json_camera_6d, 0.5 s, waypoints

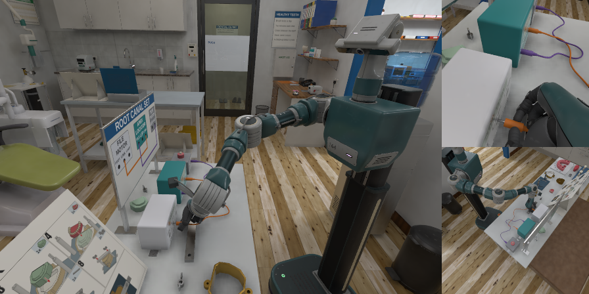R -129 258 726, -49 83 25, 8 -24 97, 1, tips 18 35 106, 19 57 108, 6 45 63, -10 43 56, -22 42 51. Base. Camera 1424, 2 -90 -43
{"arm": {"position": [-0.129, 0.258, 0.726], "rotation": [-0.866, -0.498, -0.046, 0.085, -0.237, 0.968], "gripper": 0.001, "thumb": [0.018, 0.035, 0.106], "index": [0.019, 0.057, 0.108], "middle": [0.006, 0.045, 0.063], "ring": [-0.010, 0.043, 0.056], "little": [-0.022, 0.042, 0.051]}, "base": [0.000, 0.000, 0.000]}

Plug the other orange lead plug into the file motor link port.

{"arm": {"position": [-0.131, 0.258, 0.726], "rotation": [-0.866, -0.498, -0.045, 0.086, -0.237, 0.968], "gripper": 0.001, "thumb": [0.021, 0.055, 0.094], "index": [0.023, 0.037, 0.094], "middle": [0.006, 0.045, 0.063], "ring": [-0.010, 0.043, 0.056], "little": [-0.022, 0.042, 0.051]}, "base": [0.000, 0.000, 0.000]}
